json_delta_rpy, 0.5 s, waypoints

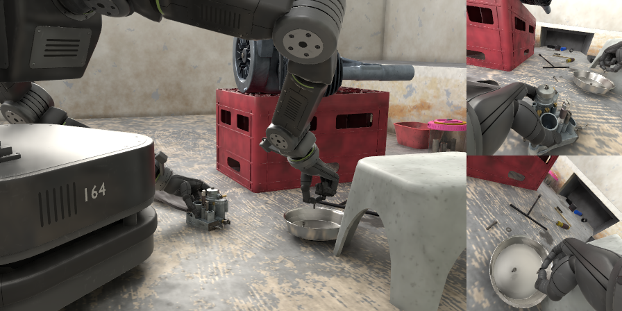R 453 -417 81, 0 0 -100, 90 -44 0, 0, tips 15 30 90, 16 46 91, 5 37 56, -8 34 51, -18 34 46. L 422 -154 36, -15 -73 -67, -98 21 -1, 64, tips 13 -5 105, 20 -81 105, 5 -81 105, -9 -36 47, -18 -35 43. Camera -521 -758 409, 85 48 -21, 49 -87 0

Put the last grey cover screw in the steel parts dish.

{"right": {"position": {"x": 0.2, "y": -0.1, "z": -26.2}, "rotation": {"roll": -0.1, "pitch": 0.0, "yaw": 0.0}, "grip": 0.01, "thumb": {"thumb_x": 0.3, "thumb_y": 2.1, "thumb_z": -1.1}, "index": {"index_x": 0.3, "index_y": -2.7, "index_z": -1.1}, "middle": {"middle_x": 0.0, "middle_y": 0.1, "middle_z": 0.2}, "ring": {"ring_x": 0.0, "ring_y": 0.0, "ring_z": 0.1}, "little": {"little_x": 0.2, "little_y": 0.0, "little_z": 0.0}}, "left": {"position": {"x": 0.0, "y": 0.0, "z": 0.3}, "rotation": {"roll": 0.0, "pitch": 0.1, "yaw": 0.0}, "grip": 0.61, "thumb": {"thumb_x": 1.0, "thumb_y": -33.0, "thumb_z": -5.0}, "index": {"index_x": -0.7, "index_y": 12.9, "index_z": 1.9}, "middle": {"middle_x": -0.6, "middle_y": 22.9, "middle_z": -3.0}, "ring": {"ring_x": -0.3, "ring_y": 0.6, "ring_z": -0.2}, "little": {"little_x": 0.3, "little_y": 0.0, "little_z": -0.1}}}
